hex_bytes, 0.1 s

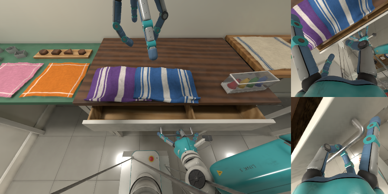R 149 467 111, 1 65 76, -2 76 -65, 0, tips 0 -2 120, 85 0 117, 0 2 122, -88 0 115. L -8 114 247, 9 100 -1, 97 -9 24, 44, tips 0 29 123, 96 0 108, 0 -29 123, -96 0 108. Base. Head -1 56. Camera 1213, 0 83 56, 100 0 0

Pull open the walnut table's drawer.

80489676A7788007EFFFF80080C7F6800800800800800800800800800800800800800800800A5B800800800800800800800800800800800800800800800800800
